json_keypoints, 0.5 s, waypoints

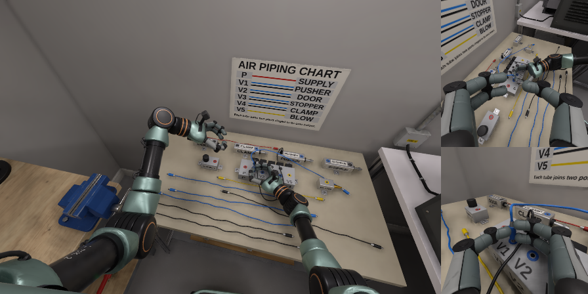R 644 -95 64, 78 61 -14, 62 -78 3, 4, tips 0 -14 132, 12 6 132, -12 8 131. L 609 37 266, 23 -84 -50, -96 -26 0, 22, tips 0 20 129, 12 -19 131, -12 -19 131. Base. Camera 132 9 770, 66 6 -75, 10 -100 0
{"right": {"points": [550.3, -167.8, 81.3, 636.5, -85.3, 64.0, 651.2, -104.0, 64.7], "thumb": [0.0, -13.8, 132.3], "index": [11.5, 6.4, 131.7], "middle": [-11.5, 7.8, 130.9]}, "left": {"points": [582.1, 137.6, 326.3, 589.1, 31.9, 266.2, 629.4, 42.9, 266.1], "thumb": [0.0, 20.1, 129.2], "index": [11.5, -19.1, 131.1], "middle": [-11.5, -18.5, 130.8]}, "base": [0.0, 0.0, 0.000]}

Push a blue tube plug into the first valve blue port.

{"right": {"points": [546.5, -171.9, 73.2, 633.8, -91.2, 54.7, 646.2, -106.9, 55.3], "thumb": [0.0, 7.1, 116.5], "index": [11.5, -9.3, 121.2], "middle": [-11.5, -6.9, 121.3]}, "left": {"points": [582.8, 137.2, 326.2, 589.7, 31.5, 266.0, 630.2, 42.5, 265.9], "thumb": [0.0, 20.3, 129.6], "index": [11.5, -18.8, 131.0], "middle": [-11.5, -18.4, 130.9]}, "base": [-0.1, 0.2, 0.000]}
